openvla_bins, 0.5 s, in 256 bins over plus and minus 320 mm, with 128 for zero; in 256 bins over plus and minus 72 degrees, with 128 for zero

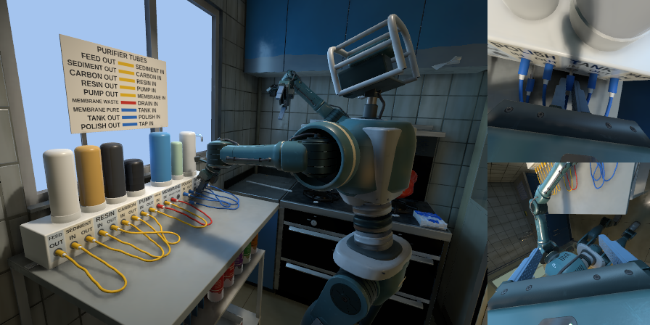R 161 -246 1088, -31 81 -50, 20 57 80, 110. L -209 133 1164, -49 79 37, 43 -15 89, 12. Base. Camera 431, 4 -98 -22

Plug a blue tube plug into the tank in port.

129 128 127 128 128 128 255 121 127 131 129 128 130 1 128 128 128
